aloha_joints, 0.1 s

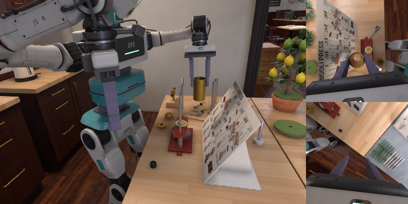R joints 129 71 -108 102 106 -106 -18, 400 -394 350, 0 0 -100, 77 -64 0, 68. L joints 96 43 -81 113 97 -86 9, 433 108 284, 13 -22 -97, -88 -47 -1, 53. Torso joints 363. Base. Camera 720 -680 571, -52 75 -41, 83 55 -6
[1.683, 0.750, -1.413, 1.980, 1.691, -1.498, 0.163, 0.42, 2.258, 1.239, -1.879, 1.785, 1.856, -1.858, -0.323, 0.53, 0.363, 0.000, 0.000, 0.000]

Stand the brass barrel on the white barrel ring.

[1.632, 0.711, -1.466, 2.087, 1.620, -1.417, 0.239, 0.31, 2.258, 1.241, -1.879, 1.787, 1.856, -1.857, -0.322, 0.53, 0.363, 0.000, 0.000, 0.000]
